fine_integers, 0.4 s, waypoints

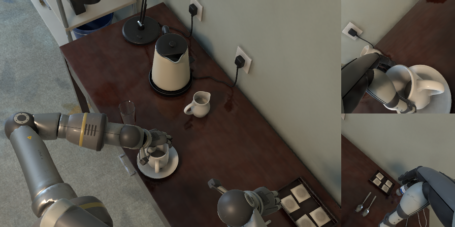R 585 -13 401, 0 0 -100, 100 0 0, 81, tips 13 -10 103, 18 89 104, 3 90 105, -11 90 102, -24 88 86. L 536 366 100, -2 0 -100, -100 0 2, 76, tips 13 5 104, 17 -84 105, 3 -84 105, -11 -81 102, -23 -79 90. Camera 232 -170 1369, 28 43 -86, 85 -53 1
58498,-1323,40103,-22207,-22216,2,8060,1252,-1035,10329,1776,8898,10427,330,8962,10528,-1055,8989,10218,-2367,8784,8576,53601,36601,10049,22095,-22102,-158,7623,1276,492,10405,1749,-8360,10502,349,-8422,10502,-1119,-8057,10205,-2305,-7919,9015

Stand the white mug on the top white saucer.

58487,-1335,40100,-22208,-22214,-4,8060,1252,-1034,10329,1776,8898,10428,330,8961,10529,-1056,8989,10218,-2367,8783,8577,53587,36582,10143,22101,-22103,-152,8060,1273,904,10327,1745,-8847,10443,349,-8901,10501,-1072,-8596,10203,-2327,-8460,8733
